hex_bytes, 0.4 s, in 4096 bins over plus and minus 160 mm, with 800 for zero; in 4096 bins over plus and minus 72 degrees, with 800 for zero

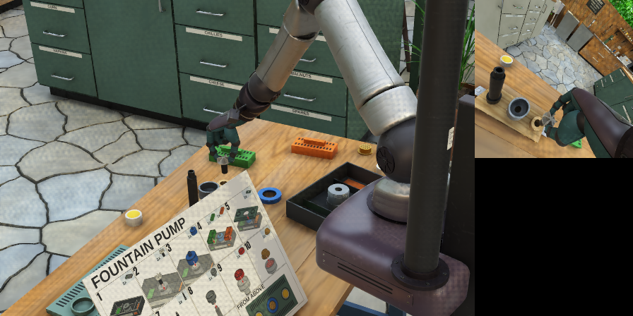R -73 907 1573, 0 100 0, -87 0 50, 12, tips 14 28 124, 19 66 126, 7 45 62, -10 37 63, -20 38 57. Base. Camera 1017, -2 50 86, 100 4 0

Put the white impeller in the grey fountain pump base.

7164456F97F18057AFFFB800800800800800800800800800800800800800800800800800800
